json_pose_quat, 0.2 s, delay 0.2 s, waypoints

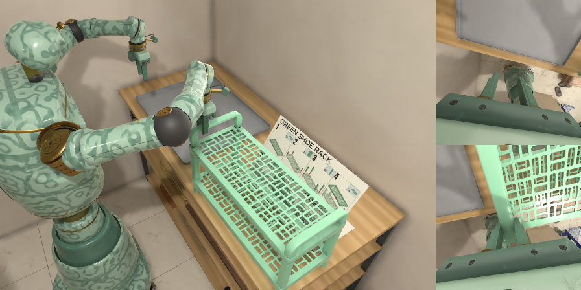R 491 -214 1090, 0 -2 -100, 1 -100 2, 24. L 467 257 1078, -1 0 -100, 1 -100 0, 40. Base. Camera 68 -988 1825, 39 62 -68, 84 -54 -1
{"right": {"position": [0.491, -0.214, 1.090], "rotation": [0.008, 1.000, 0.006, -0.001], "gripper": 0.024}, "left": {"position": [0.467, 0.257, 1.078], "rotation": [0.002, -1.000, -0.003, 0.005], "gripper": 0.040}, "base": [0.000, 0.000, 0.000]}

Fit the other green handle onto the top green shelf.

{"right": {"position": [0.491, -0.214, 1.079], "rotation": [-0.001, 1.000, 0.006, -0.005], "gripper": 0.014}, "left": {"position": [0.467, 0.256, 1.078]}}
